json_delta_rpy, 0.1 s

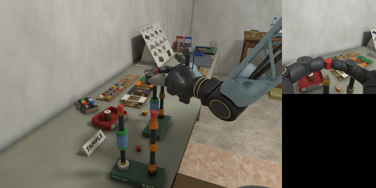R 526 249 261, 95 -31 -2, -31 -95 -1, 11, tips 0 -20 158, 30 106 171, 0 14 160, -30 106 171. Camera 180 830 499, 51 -74 -43, -82 -57 0

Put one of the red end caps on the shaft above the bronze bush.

{"arm": {"grip": 0.00}}
